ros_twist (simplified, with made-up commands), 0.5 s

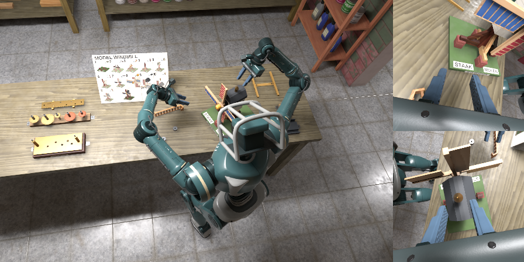R 343 -249 393, 1 40 -92, 100 -1 1, 38. L 511 -30 168, -31 -75 -58, -95 20 25, 40. Base. Camera -197 485 1472, 35 -31 -88, -56 -83 7

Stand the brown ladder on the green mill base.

right_twist: {linear: {x: 0.000, y: 0.000, z: 0.000}, angular: {x: 0.00, y: 0.00, z: 0.00}}
right_gripper: {position: 0.038}
left_twist: {linear: {x: 0.063, y: 0.065, z: -0.072}, angular: {x: 0.64, y: -0.19, z: -0.21}}
left_gripper: {position: 0.040}
cmd_vel: {linear: {x: 0.000, y: 0.000}, angular: {z: 0.000}}
